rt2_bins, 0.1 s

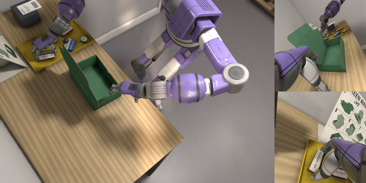R 673 -144 31, 0 0 -100, 100 -9 0, 73, tips 16 5 125, 21 93 126, 4 93 125, -13 93 122. L 430 291 153, 11 -13 -99, -65 74 -17, 96, tips 15 13 123, 21 -102 125, 4 -107 125, -13 -107 122. Base. Camera 758 765 1201, -32 -39 -87, -88 45 13

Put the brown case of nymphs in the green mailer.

0 128 128 139 128 128 128 99 128 128 128 128 128 128 128 128 128 128 128 128 128 128 128 128 128 128 0 128 128 128 128 128 128 128 128 128 128 128 128 128 128 128
